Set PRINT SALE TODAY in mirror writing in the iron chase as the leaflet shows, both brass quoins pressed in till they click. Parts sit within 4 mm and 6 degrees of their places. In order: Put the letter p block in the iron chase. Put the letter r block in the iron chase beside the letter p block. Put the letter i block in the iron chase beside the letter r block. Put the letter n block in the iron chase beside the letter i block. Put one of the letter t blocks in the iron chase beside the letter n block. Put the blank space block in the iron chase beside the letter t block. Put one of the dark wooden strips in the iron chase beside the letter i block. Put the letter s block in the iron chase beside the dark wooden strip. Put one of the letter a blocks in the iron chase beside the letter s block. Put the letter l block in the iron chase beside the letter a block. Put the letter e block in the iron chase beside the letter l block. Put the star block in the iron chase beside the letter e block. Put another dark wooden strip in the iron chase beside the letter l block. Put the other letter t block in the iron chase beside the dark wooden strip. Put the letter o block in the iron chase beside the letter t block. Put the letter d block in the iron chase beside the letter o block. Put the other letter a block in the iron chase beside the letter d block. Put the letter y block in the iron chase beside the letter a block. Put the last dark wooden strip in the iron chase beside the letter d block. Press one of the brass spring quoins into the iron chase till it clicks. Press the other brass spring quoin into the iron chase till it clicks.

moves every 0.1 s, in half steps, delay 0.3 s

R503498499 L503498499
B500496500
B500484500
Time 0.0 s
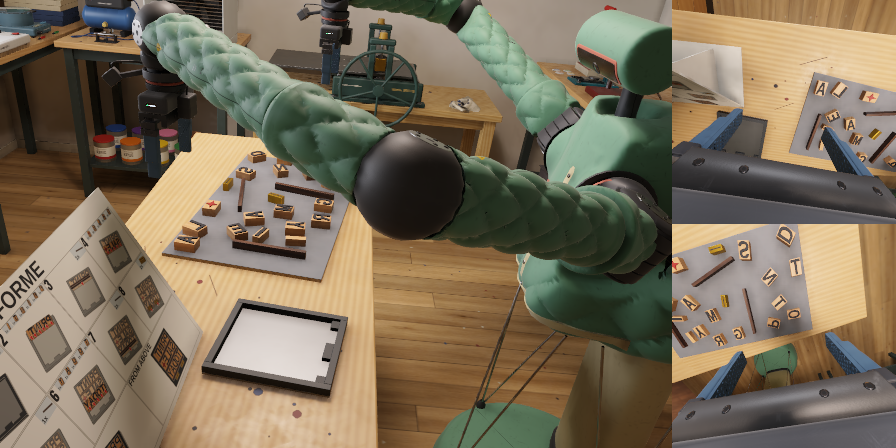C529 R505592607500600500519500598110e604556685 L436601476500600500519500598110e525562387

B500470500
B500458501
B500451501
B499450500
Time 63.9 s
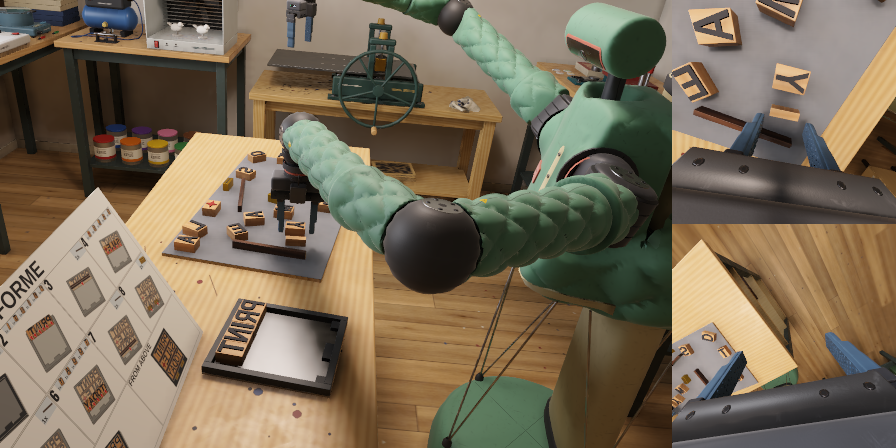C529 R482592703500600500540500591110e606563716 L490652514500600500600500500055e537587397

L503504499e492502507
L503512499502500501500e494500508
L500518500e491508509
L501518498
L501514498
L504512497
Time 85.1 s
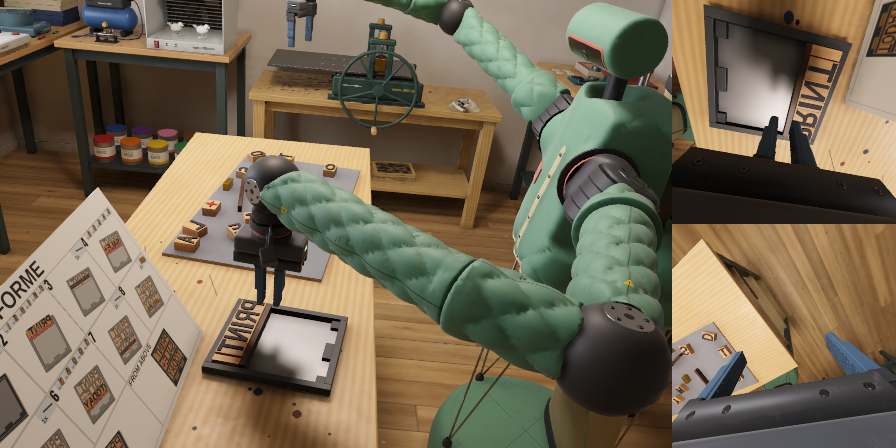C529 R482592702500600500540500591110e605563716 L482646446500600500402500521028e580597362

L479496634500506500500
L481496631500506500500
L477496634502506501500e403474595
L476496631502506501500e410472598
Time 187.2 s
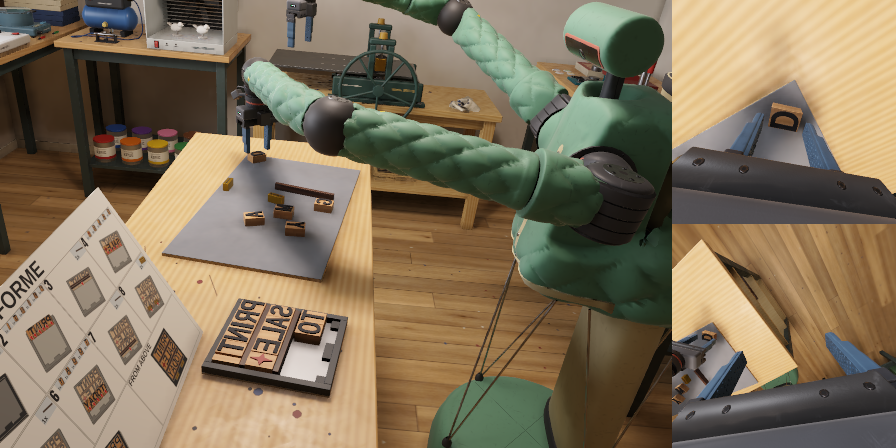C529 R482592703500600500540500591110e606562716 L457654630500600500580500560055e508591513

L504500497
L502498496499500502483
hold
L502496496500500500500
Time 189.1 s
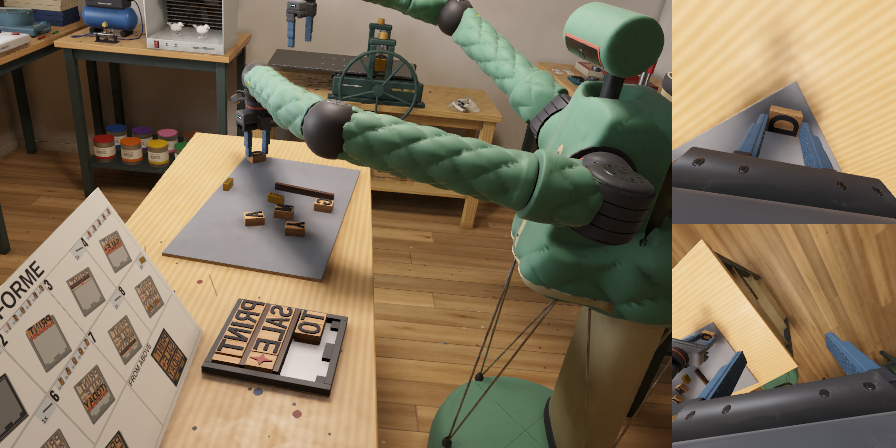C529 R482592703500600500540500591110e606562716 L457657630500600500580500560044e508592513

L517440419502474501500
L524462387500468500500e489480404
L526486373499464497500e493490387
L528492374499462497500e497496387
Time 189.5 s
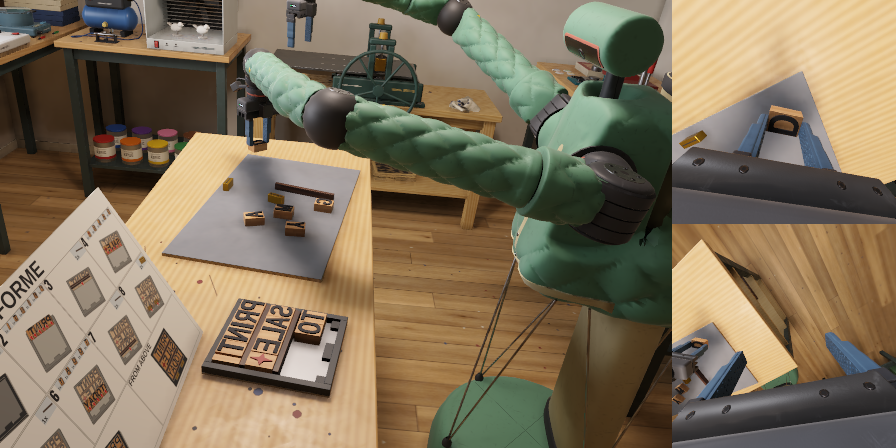C529 R482592703500600500540500592110e606562716 L458645624499600500574501567044e508585508

L529500372499460497500e502500387
L529498372501458498500e508496388
L529498372501458498500e514496389
L529496367498456499500
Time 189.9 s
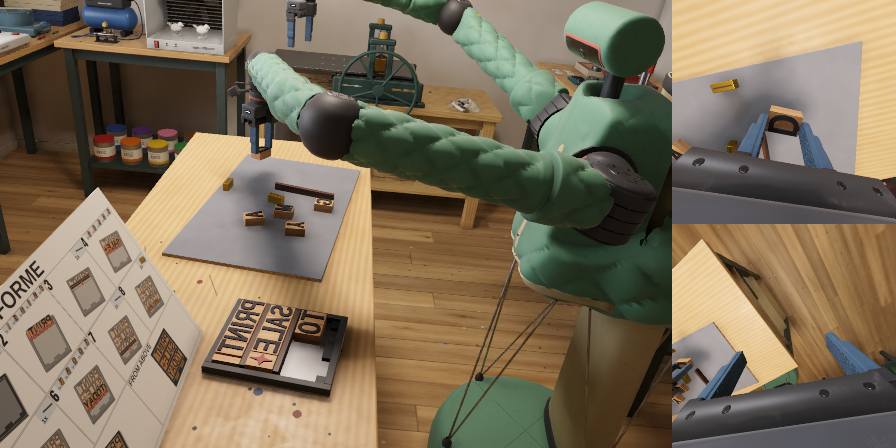C529 R482592702500600500540500591110e606562716 L464642598499600500555500584044e507580482

L529498367498456499500
L528498369501454498500e528504391
L528500374501454498500e534504394
L529498372498454499500e539504397
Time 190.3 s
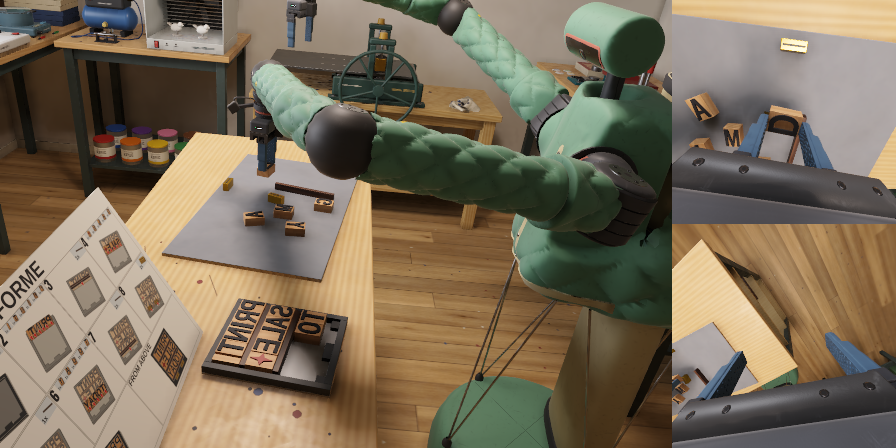C529 R482592703500600500540500591110e606562716 L469642572499600500526500596044e511577455

L528498369498454499500e545508393
L528498369501454498500e550510398
L527498371501454498500e553514401
L529498372498454499500e557514406
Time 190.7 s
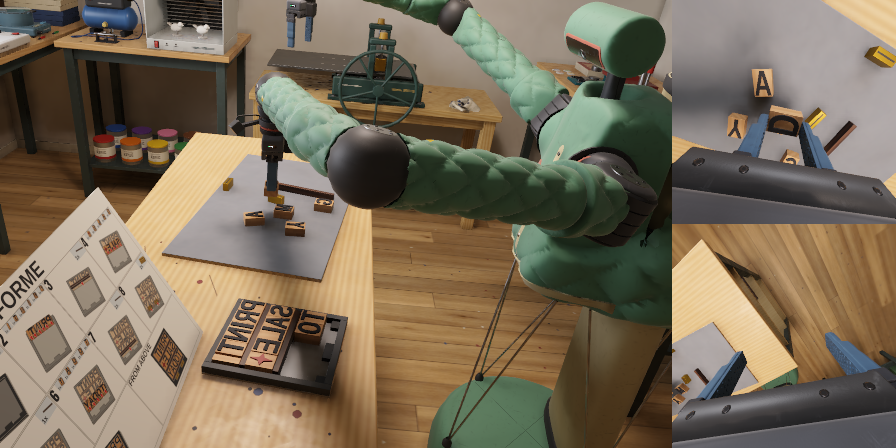C529 R482592703500600500540500591110e606563716 L475642545499600500494500600044e519576430

L529498372498454499500e563514406
L527498375500456500500e565522412
L527496371500454500500e572524411
L528498369498454499500e575528414
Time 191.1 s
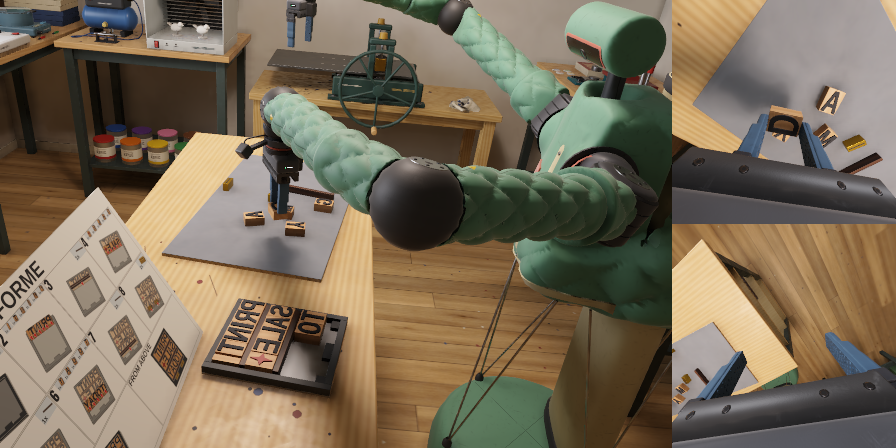C529 R482592702500600500540500591110e606562716 L481643519500600500461500592044e532577406

L528496374498456499500e575528423
L529498372498456499500e582532424
L527498375500458500500e583534431
L527498375500460500500e584536437
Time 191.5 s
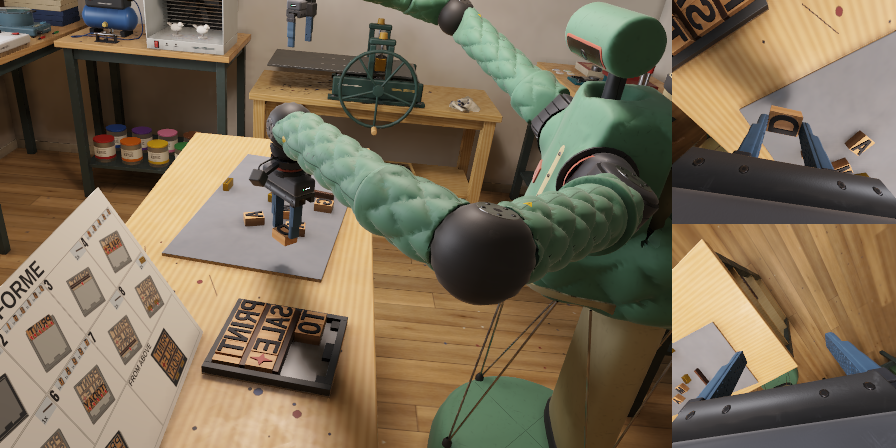C529 R482592703500600500540500591110e606563716 L486642492500600500433500574044e549582386

L528500374500462500500
L528502374498462499500
L527510382498464499500
L524520392498468499500
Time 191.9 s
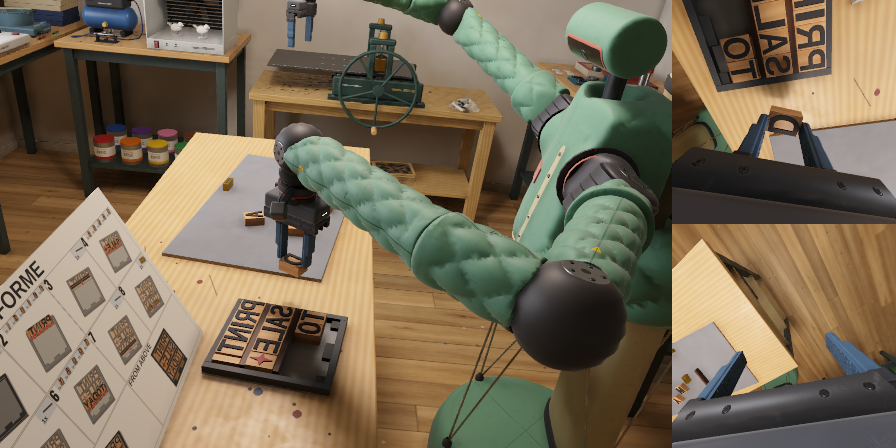C529 R482592702500600500540500592110e606563716 L492642465500600500414500551044e569589369

L521526410500474500500
L517526428500480500500
L512520452498486499500
L510512471498492499500
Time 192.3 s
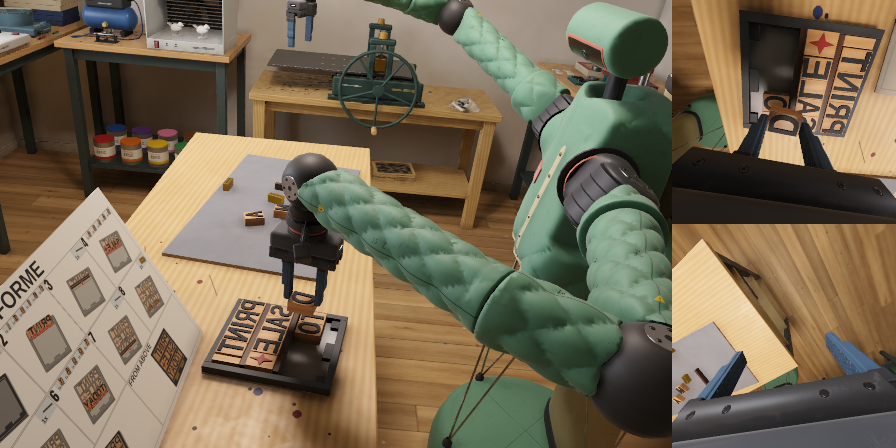C529 R482592702500600500540500591110e605563716 L497646441500600500404500528044e589600358

L506504487499496502500
hold
hold
hold
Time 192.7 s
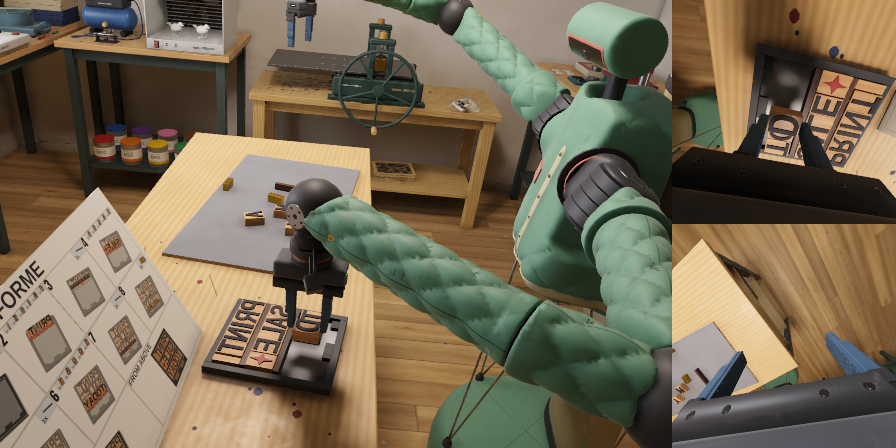C529 R482592702500600500540500591110e605563716 L499651431500600500402501519044e598605354

hold
hold
L501496503
L500496504
L502496505
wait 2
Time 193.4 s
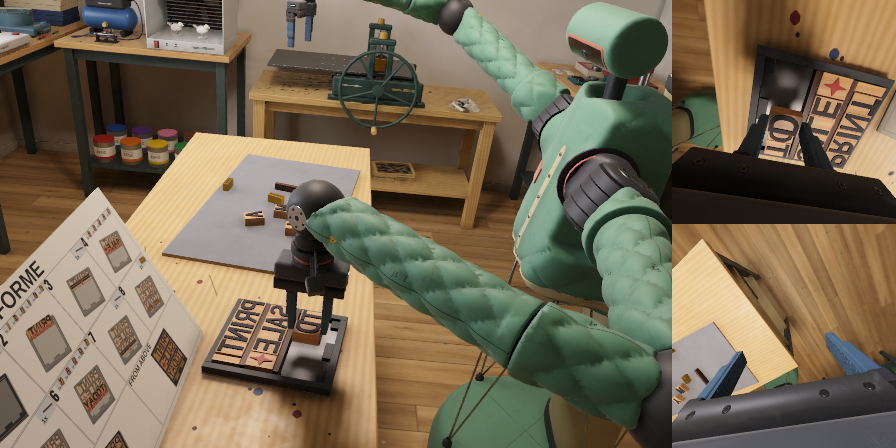C529 R482592702500600500540500591110e605563716 L499651431500600500402500518044e599606354

L502496501
L502500501
L500508500
L500516500501500498500
L501522503
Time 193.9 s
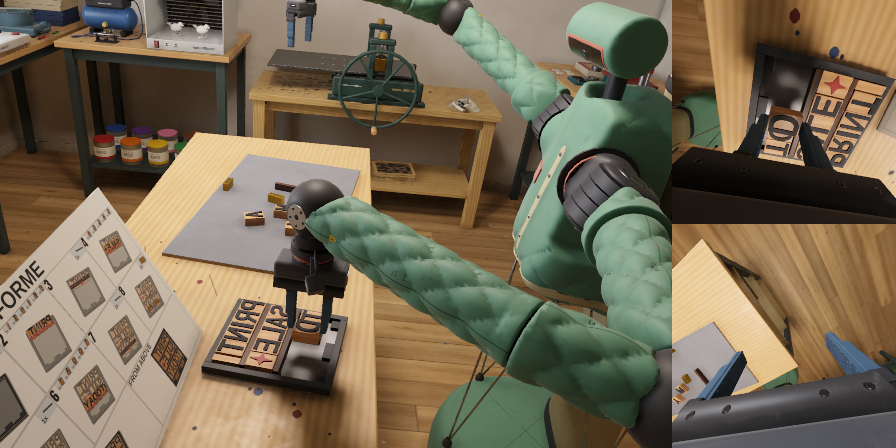C529 R482592702500600500540500591110e605563716 L499651432500600500402500518044e598606354

L501522503500500500500
L501520503
L501512503
L502506505
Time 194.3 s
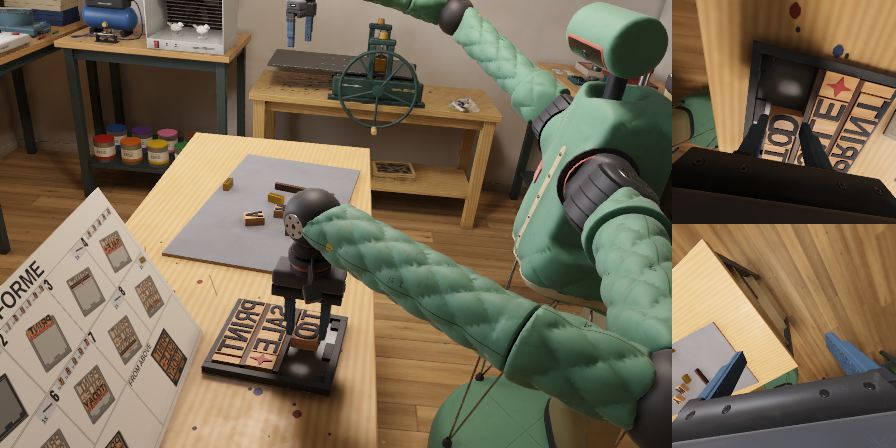C529 R482592702500600500540500591110e605563716 L499655432501600500402501518044e598606354

L502502505
L501500503
L502498501500500500510
L502496501500500500504
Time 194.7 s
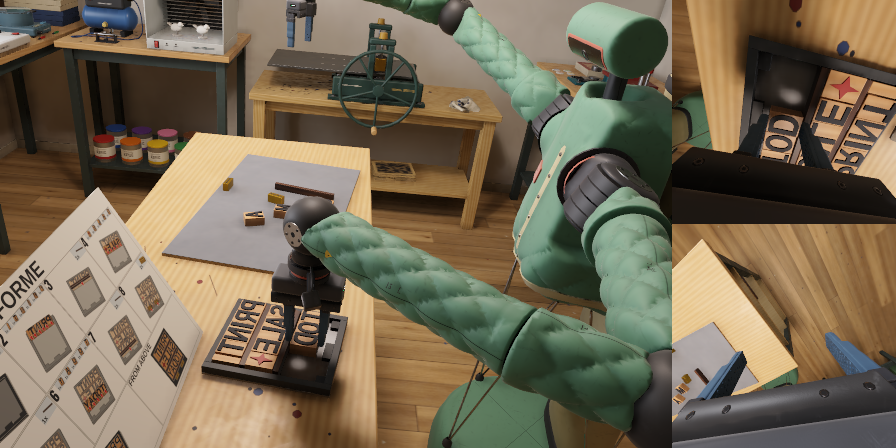C529 R482592702500600500540500591110e605563716 L498658432500600500402500518044e598606354

hold
hold
hold
hold
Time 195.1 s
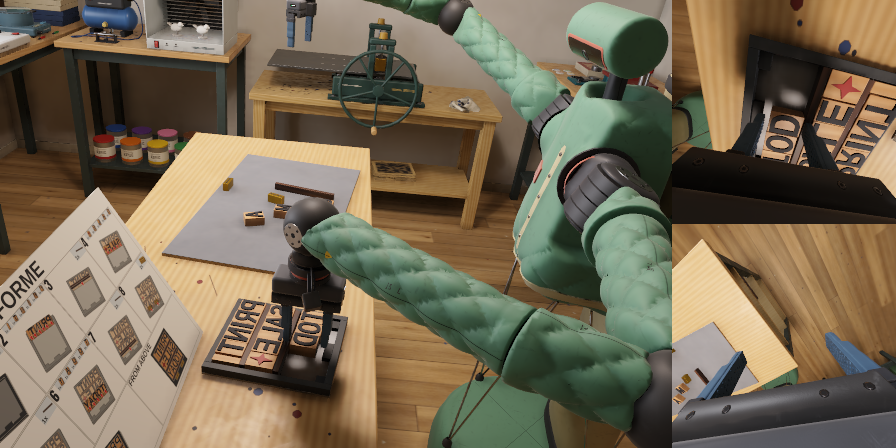C529 R482592702500600500540500592110e605563716 L499658432501600500402501518048e598606354

hold
L504480502
L502462505500504500500
L496442522499520502500e469474514
